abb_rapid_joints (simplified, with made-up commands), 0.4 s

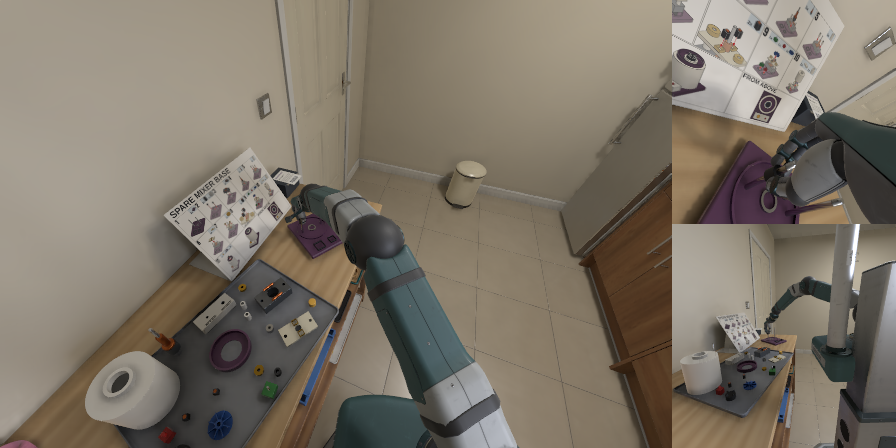R joints -36 61 58 20 -5, 673 462 98, 8 -1 -100, 76 64 6, 11, tips 14 35 124, 23 61 125, 6 59 126. Torso joints 686. Base. Camera 19 190 780, 69 15 -71, 21 -98 0
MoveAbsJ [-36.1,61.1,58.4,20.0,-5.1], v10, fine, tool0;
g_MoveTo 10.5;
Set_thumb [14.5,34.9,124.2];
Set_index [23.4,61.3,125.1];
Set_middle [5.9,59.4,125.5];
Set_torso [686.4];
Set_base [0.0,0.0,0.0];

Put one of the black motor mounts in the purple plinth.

MoveAbsJ [-36.1,65.4,57.3,16.6,-5.1], v150, fine, tool0;
g_MoveTo 0.0;
Set_thumb [14.8,40.2,122.8];
Set_index [22.8,57.8,124.1];
Set_middle [5.9,57.1,124.7];
